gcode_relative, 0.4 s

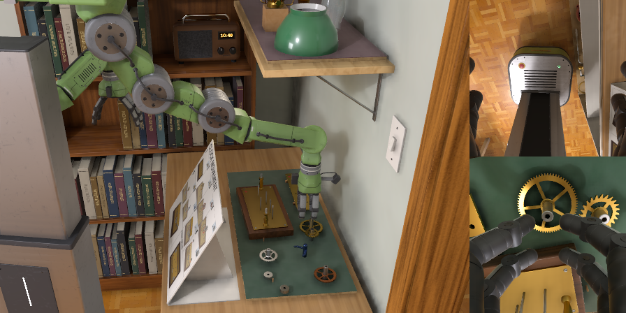R 258 -689 75, 0 0 -100, -100 -8 0, 21, tips 18 -18 146, 18 18 147, -18 18 147, -18 -18 147. L 458 -44 260, 0 0 -100, 0 -100 0, 126, tips 18 74 147, 18 -74 147, -18 -74 147, -18 74 147. Base. Camera -1007 -614 983, 86 10 -50, 11 -99 0

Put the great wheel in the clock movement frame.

T1 G91 G1 X0.0 Y-0.2 Z-13.4 A0.0 B0.0 C0.0 S21.1
